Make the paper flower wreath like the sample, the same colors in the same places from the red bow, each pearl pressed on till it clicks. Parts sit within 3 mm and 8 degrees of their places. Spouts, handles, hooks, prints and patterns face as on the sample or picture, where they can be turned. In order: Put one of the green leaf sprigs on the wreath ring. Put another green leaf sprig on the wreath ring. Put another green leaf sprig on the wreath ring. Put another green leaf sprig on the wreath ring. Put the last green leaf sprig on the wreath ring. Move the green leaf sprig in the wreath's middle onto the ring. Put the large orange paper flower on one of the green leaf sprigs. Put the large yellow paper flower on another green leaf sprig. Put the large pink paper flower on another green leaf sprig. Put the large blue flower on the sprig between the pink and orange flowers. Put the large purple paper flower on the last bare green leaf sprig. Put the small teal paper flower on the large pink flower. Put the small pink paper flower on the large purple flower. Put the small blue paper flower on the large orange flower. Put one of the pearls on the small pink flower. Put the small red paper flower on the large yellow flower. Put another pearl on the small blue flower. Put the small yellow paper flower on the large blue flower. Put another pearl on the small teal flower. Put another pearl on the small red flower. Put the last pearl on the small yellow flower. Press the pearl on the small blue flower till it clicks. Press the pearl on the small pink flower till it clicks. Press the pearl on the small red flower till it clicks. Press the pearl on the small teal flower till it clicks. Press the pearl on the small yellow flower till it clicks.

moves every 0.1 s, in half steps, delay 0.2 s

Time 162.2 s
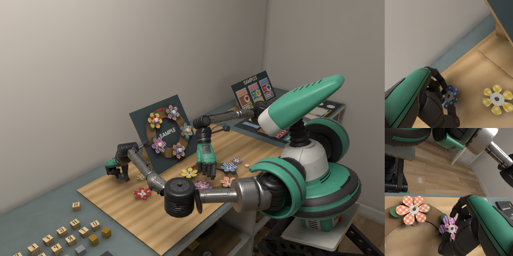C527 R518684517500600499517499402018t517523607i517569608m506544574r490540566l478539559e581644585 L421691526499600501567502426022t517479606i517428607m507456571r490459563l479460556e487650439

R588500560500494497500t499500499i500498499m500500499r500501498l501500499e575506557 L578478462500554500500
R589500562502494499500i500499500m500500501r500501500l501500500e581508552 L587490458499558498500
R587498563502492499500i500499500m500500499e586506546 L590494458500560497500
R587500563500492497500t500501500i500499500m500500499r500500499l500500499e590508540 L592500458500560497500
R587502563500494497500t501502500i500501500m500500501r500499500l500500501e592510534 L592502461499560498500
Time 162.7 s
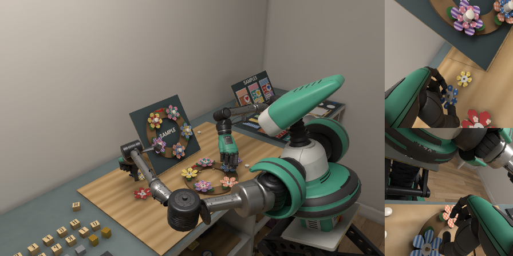C527 R542683534500600500523500403018t516523606i517568608m506543574r490541566l479539559e603646600 L441686516499600502524502403022t517479606i517428607m507456571r490459563l479460556e491651423

R587502563500494497500m500500501e594510527 L594502467499560498500
R587502563500494500500r500500501l500500501e598508519 L596500476500560497500
R586508561500494500500 L600502486500560497500
R581514558500494497500 L601502495499560498500
R568520548500494497500 L599500504499560498500
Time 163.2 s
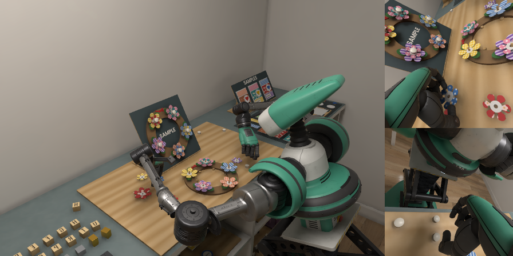C527 R563684549499600500528500404016t517525606i517569608m506543574r490540566l479539560e624648606 L464686509499600502474502403022t517479606i517428607m507456571r490459563l479460556e496652414

R550526536502494499500 L597502511497560497500
R528526521 L599502517497560497500e484494528
R513520510 L598502519499558498500
R505510503 L598502519499558498500
L598502519499560498500
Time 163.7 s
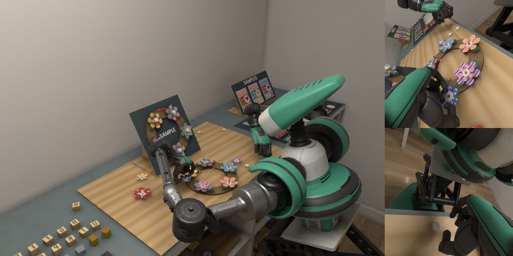C527 R577690559500600500532500405016t517525606i517569608m506543574r490540566l479539560e644652606 L493686511501600501423501436022t517479606i517428607m507456571r490459563l479460556e493652419

L597500521499560498500
L596500520499558498500
L595500518502556499500e482494566
L592500518502554499500e484490569
L579500515499548498500
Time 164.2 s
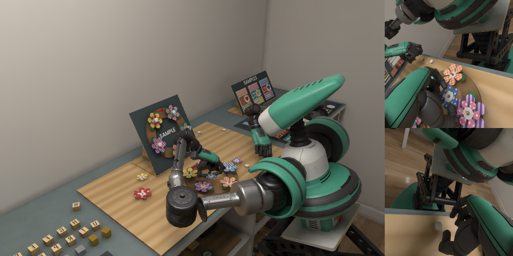C527 R577691560500600500532500405016t517525606i517569608m506543574r490540566l479539560e644652606 L517686516501600500402501481022t517479606i517428607m507456571r490459563l479460556e488652431

L563500514499538498500
L543500509500526500500
R499500498 L527500504500516500500
L511500501502506499500
L503500500
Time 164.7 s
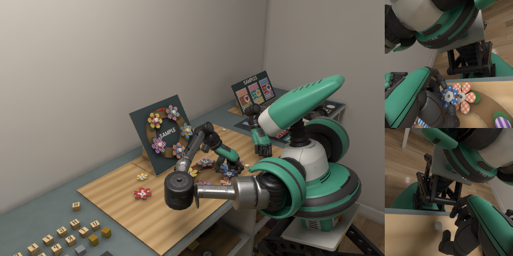C527 R577691560500600500532500405016t517525606i517569608m506543574r490540566l479539560e644653606 L534686519501600499402501518022t517479606i517428607m507456571r490459563l479460556e486651449

hold
hold
L496502493
L494508487500498500500
L496512485500496500500
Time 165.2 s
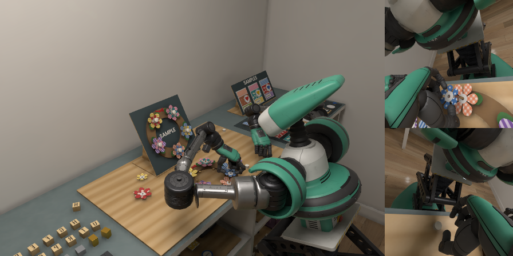C527 R577691560500600500532500405016t517525606i517569608m506543574r490540566l479539560e644653606 L535687519502600500402502519022t517479606i517428607m507456571r490459563l479460556e486651450

R502500499 L496514488
R507510502 L496514493
R511520504 L499514496
R511524504 L502510499
R510524502e507500496 L500508500
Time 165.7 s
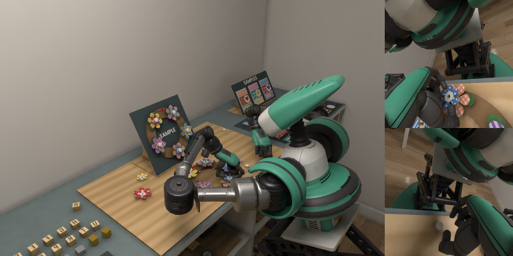C527 R578692560500600500532500405016t517525606i517569608m506543574r490540566l479539560e644653606 L534690516502600500402502517022t517479606i517428607m507456571r490459563l479460556e486653446

R506524501 L500510500
R500524500500500500500 L500510500
R500520500 L500510500
R500514500 L500508500
hold
